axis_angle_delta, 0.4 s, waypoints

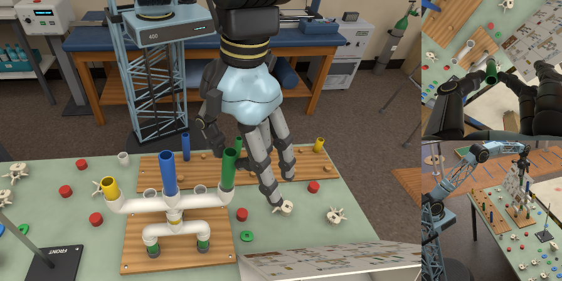R 910 -170 1101, 1 -1 -100, 93 38 1, 21, tips 0 -24 176, 30 95 177, 0 20 178, -30 103 174. Base. Camera 1156 -356 1421, -63 37 -69, 49 87 2

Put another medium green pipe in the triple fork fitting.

position: -0.1 0.0 -1.7; rotation: -0.25 -0.97 0.00 0.1; gripper: 0.7; thumb: 0.0 1.0 -0.4; index: 0.0 0.1 -0.1; middle: 0.0 -1.5 -0.6; ring: 0.0 0.6 -0.4
base: 0.0 0.0 0.0
